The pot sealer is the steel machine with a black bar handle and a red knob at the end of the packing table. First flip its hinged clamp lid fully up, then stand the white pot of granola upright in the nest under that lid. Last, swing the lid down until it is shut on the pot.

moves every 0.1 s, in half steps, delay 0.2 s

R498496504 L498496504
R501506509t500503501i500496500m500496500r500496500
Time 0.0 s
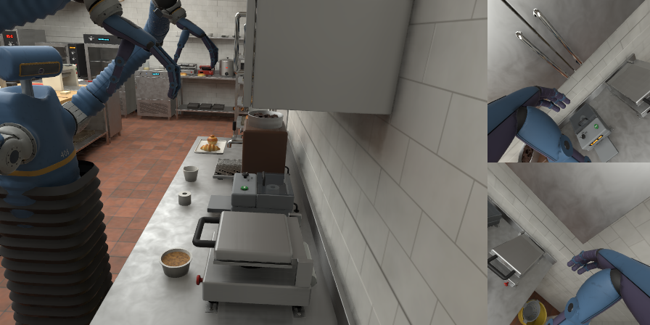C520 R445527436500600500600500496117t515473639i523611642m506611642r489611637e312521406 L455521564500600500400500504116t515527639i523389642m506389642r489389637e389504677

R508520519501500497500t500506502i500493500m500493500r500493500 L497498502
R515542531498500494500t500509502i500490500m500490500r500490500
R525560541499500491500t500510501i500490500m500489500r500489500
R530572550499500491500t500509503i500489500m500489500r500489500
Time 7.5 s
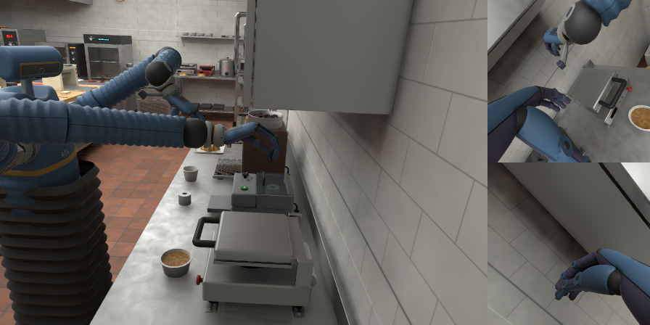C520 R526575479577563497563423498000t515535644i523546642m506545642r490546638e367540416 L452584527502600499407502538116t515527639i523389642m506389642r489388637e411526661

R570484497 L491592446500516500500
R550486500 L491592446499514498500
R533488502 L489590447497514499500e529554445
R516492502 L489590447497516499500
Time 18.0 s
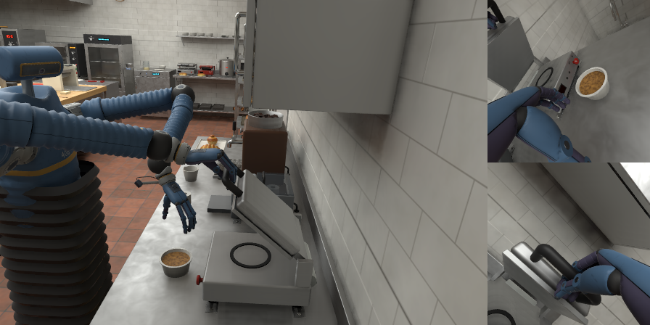C520 R495598480559580497580440497000t516536645i521546641m505539638r490542636e349536408 L442663526503600498426504567116t515527639i523389642m506389642r489388637e428567661

R586424496500500478500 L509496434
R589430497501500476500 L511496419
R592434497501500476500 L513496410
R596442497500500478500e571524535 L511496411e505512406
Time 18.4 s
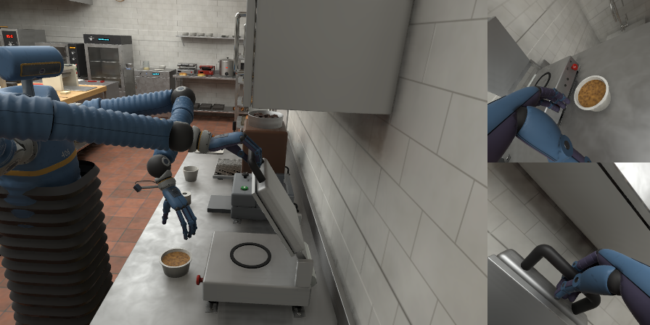C520 R517583479572569497569428497000t516535645i521546641m505539638r490542636e361536414 L445663513502600498426503567116t515527639i523389642m506389642r489388637e430568647

R599448497500500481500e577528540 L509496420
R593456499501500483500e572530541 L509494437
R581464499e567528540 L506494455
R562470500500498493500e556518538 L502494474
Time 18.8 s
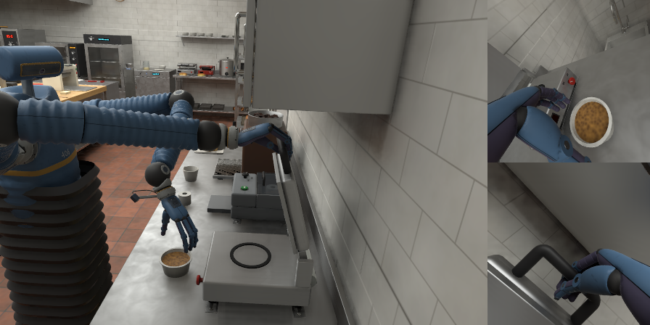C520 R539575478580560496560420497000t516535645i521545641m505539638r490542636e375541422 L448663495502600498426503567116t515527639i523389642m506389642r489388637e430570630

R543476500
R524478501 L496496501
R508480502
hold
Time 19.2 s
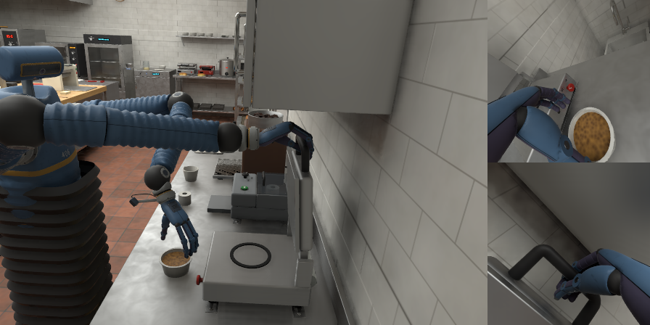C520 R549573478582557497557418498000t516535645i521545641m505539638r490542636e381542427 L449663491503600498426503567116t515527639i523389642m506389642r489388637e430570627

R498480501
R498480501501502502500
hold
R498480501501500502500
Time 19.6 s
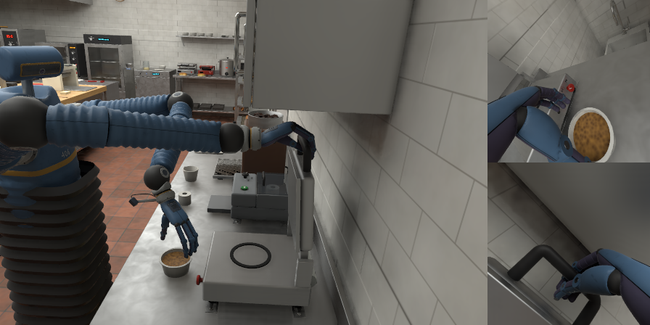C520 R550573478582557497557418498000t516534645i521545641m505538638r490542636e382543428 L448663491503600498426504567116t515527639i523389642m506389642r489388637e430570627

hold
hold
hold
hold
L497512502
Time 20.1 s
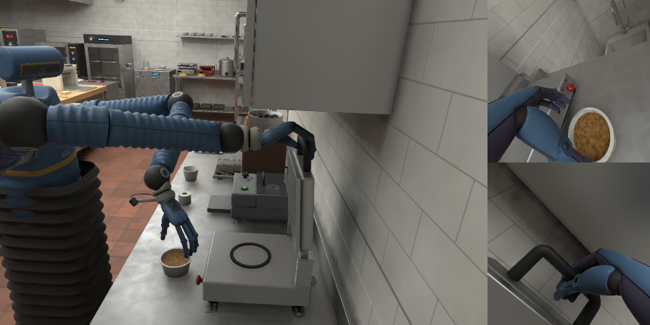C520 R550573478583556497556417498000t515534645i521544641m505538638r490542636e382543427 L448663491503600498426504567116t515527639i523389642m506389642r489388637e430570627

L497530502
L497544502
L497546502t500499501i500502500m500502500r500502500
L497542502t500496502i500505500m500505500r500506500
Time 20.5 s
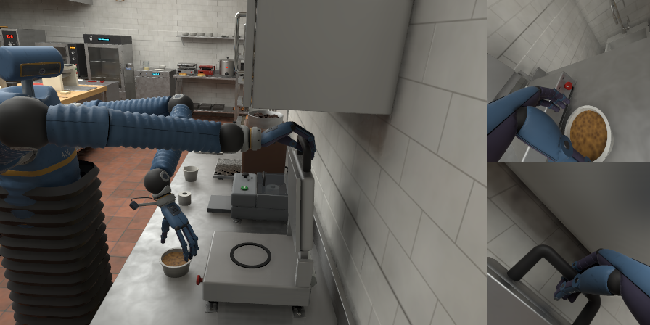C520 R550573478583556497556417498000t515534645i521544641m505538638r490542636e382543427 L448667491503600498426504567116t515527639i523389642m506389642r489388637e431572626

L498532501i500505500
L498516501t500496501i500505500m500505500r500506500
Lt500495501i500505500m500505500r500506500
Lt500493501i500505500m500505500r500506500
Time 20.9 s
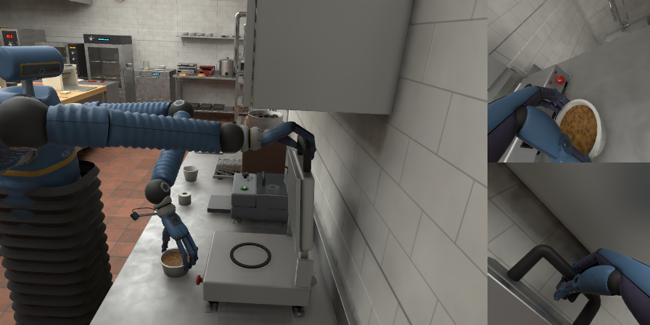C520 R550573478583556497556417498000t515534645i521544641m505538638r490542636e382543427 L448676491503600498426504567114t515523640i523394642m506394642r489393637e431579625

Lt500493501i500505500m500505500r500506500
Lt500494500i500505500m500505500r500506500
Lt500496500i500505500m500505500r500506500
Lt499499501i500505500m500505500r500506500
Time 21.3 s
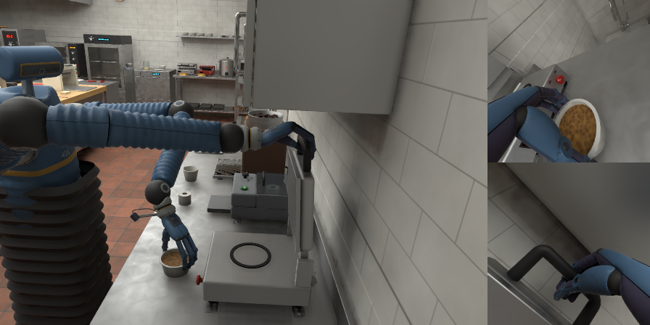C520 R550573478583556497556417498000t515534645i521544641m505538638r490542636e382543427 L448677491503600498426504567100t515515642i523400642m506400642r489401637e431579625

Lt499498501i500502500m500501500r500503500
L497492502t500491502i500504501m500501500
L497478502t501484502i500505501m500502500
L497460502i499507501r500502500
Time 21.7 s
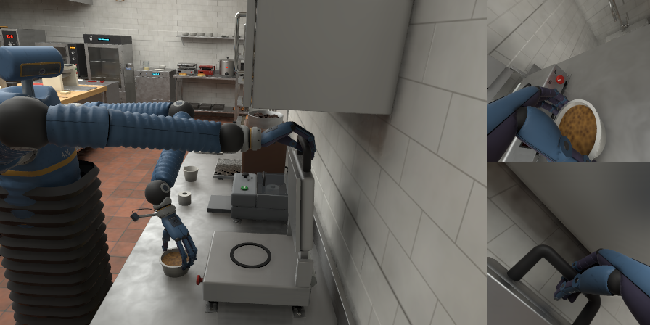C520 R550573478583556497556417498000t515534645i521544641m505538638r490542636e382543427 L448677491503600498426504567098t515515641i523403642m506402642r489406637e431579625

L495438503500496500500i499508500m500504500r500503500
L491422504500492500500t500490502i499509500m500505500
L488406503500488500500
L492396503500486500500t500489502
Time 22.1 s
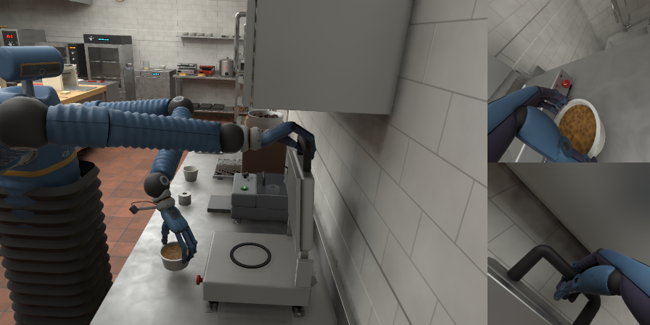C520 R550573478583556497556417498000t515534645i521544641m505538638r490542636e382543427 L448668491503600498425503566094t515511642i523402642m506401642r489405637e431575626

L521408498500484500500
L551430493500486500500
L580462491500490500500
L598484488500492500500
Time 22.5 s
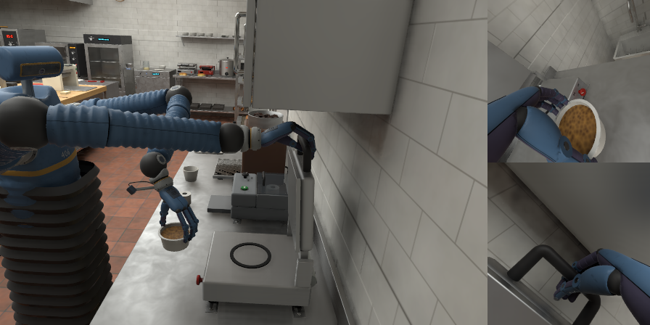C520 R550573478583556497556417498000t515534645i521544641m505538638r490542636e383543427 L452648490503600498418503556095t515512642i523403642m506402642r489406637e428562626

L604498487500494500500
L603498485499494498500e511572469
L604496487499494498500e515608471
Re505496508 L605500489499494498500e512626463
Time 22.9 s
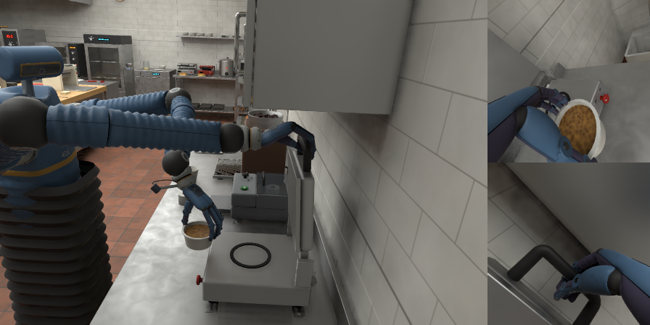C520 R550573478583556497556417498000t515534645i521544641m505538638r490542636e382543427 L471647487502600498415502553095t515512642i523403642m506402642r489406637e429565622

Re505496508 L605502489501494497500e503620450
L600500489501494497500e493580438
L590500491499494498500e489542436
L574496489498496497500
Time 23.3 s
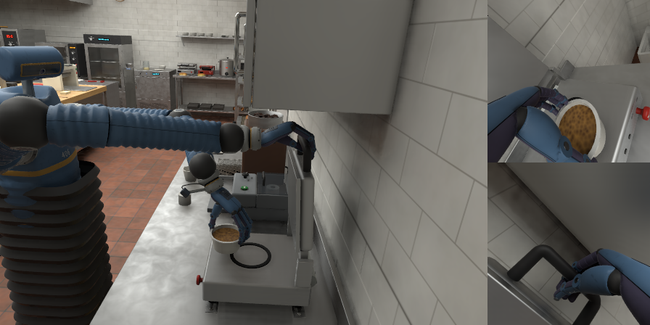C520 R550573478583556497556417498000t515534645i521544641m505538638r490541636e382543427 L497648484502600499412502548095t515512642i523403642m506402642r489406637e431590613

R497484502r500499500 L553504494499496496500
L537490497
L517492501
hold
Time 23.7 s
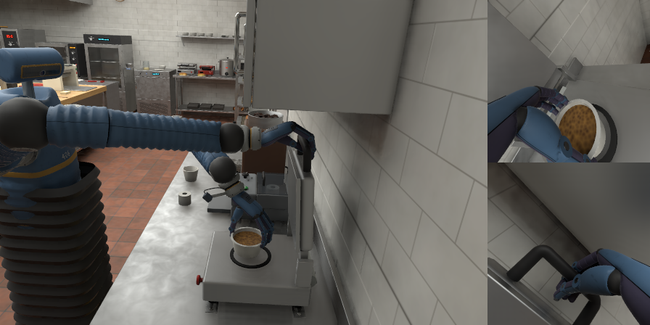C520 R550573478583556497556417498000t515533646i521544641m505538638r490541636e382544428 L510648482503600499411503546095t515512642i523403642m506402642r489406637e429592606

hold
hold
hold
hold
